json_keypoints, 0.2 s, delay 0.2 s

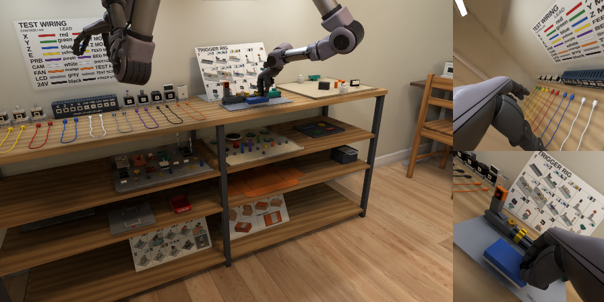R 298 -358 907, 3 6 -100, 99 -15 2, 11, tips 15 34 124, 22 62 126, 5 58 125, -12 41 59, -27 39 54. L 472 335 1141, 12 23 -97, -62 -74 -25, 96, tips 15 12 123, 26 -105 124, 5 -106 125, -16 -106 122, -40 -102 103. Base. Camera -772 635 1236, 75 -53 -39, -59 -80 -5
{"right": {"points": [293.7, -364.6, 1027.2, 282.3, -355.2, 907.1, 313.2, -360.0, 907.9], "thumb": [14.9, 33.7, 123.8], "index": [21.8, 61.8, 125.8], "middle": [5.0, 58.3, 124.6], "ring": [-11.6, 41.3, 58.8], "little": [-27.4, 38.9, 53.6]}, "left": {"points": [458.3, 307.4, 1257.0, 436.4, 291.6, 1126.5, 508.5, 377.7, 1155.5], "thumb": [15.0, 12.0, 123.1], "index": [25.9, -105.4, 124.4], "middle": [5.0, -106.2, 125.3], "ring": [-16.1, -106.3, 121.7], "little": [-39.7, -102.0, 103.2]}, "base": [0.0, 0.0, 0.000]}

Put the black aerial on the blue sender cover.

{"right": {"points": [288.3, -357.6, 1026.3, 289.1, -348.2, 906.2, 301.7, -363.7, 906.8], "thumb": [15.9, 36.5, 123.2], "index": [20.7, 54.8, 123.8], "middle": [5.0, 57.7, 124.1], "ring": [-11.7, 41.3, 59.0], "little": [-27.5, 38.9, 54.2]}, "left": {"points": [458.1, 306.9, 1256.7, 436.2, 291.1, 1126.2, 508.3, 377.2, 1155.2]}, "base": [-0.1, -0.2, 0.000]}
